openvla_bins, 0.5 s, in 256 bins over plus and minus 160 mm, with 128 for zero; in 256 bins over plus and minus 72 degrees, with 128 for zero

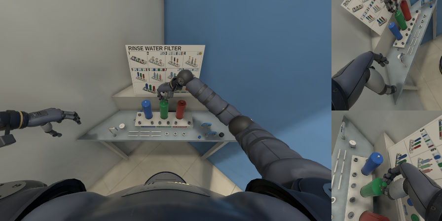R -11 -67 680, 0 57 82, -86 -42 29, 10, tips 15 33 124, 24 58 125, 7 58 125, -10 43 56, -22 42 51. L -443 78 502, 0 57 82, -62 65 -45, 68, tips 15 -5 124, 24 -89 126, 6 -88 125, -10 -40 66, -22 -39 60. Base. Head 0 55. Camera 738, 0 -57 -82

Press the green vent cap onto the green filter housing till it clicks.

128 132 133 128 128 128 0 128 128 128 128 128 128 128 128 128 128 128 128 128 128 128 128 128 128 128 128 128 181 128 128 128 128 128 128 128 128 128 128 128 128 128 128 128 128 128 128 128 128
